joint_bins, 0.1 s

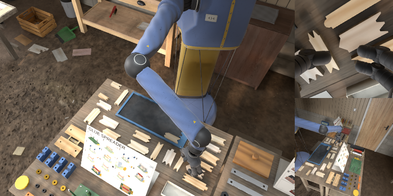R joints 88 26 -108 77 -72 3 112, 876 -168 62, -2 0 -100, 87 49 -2, 41, tips 0 -32 159, 15 31 160, -15 31 160. Torso joints 786. Base. Camera 1330 -368 1326, -58 -3 -81, -4 100 -1

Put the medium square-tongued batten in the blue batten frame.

129 122 124 117 130 133 160 68 128 128 128 128 128 128 128 128 128 127 128 128 128
